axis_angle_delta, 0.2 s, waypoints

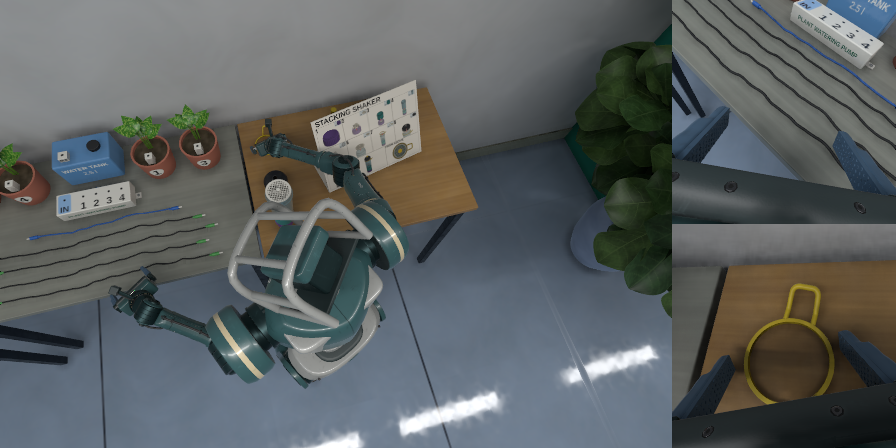R 708 -272 820, 66 -11 -74, -16 -99 0, 110. L 494 409 911, 80 14 -58, 17 -98 1, 110. Base. Camera -142 123 2194, 27 -26 -93, -64 -77 3

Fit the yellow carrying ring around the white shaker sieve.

right position: 0.3 -0.1 -0.5; rotation: 0.09 -0.92 -0.39 0.1
left position: 0.0 0.0 0.0
base: 0.0 0.0 0.0
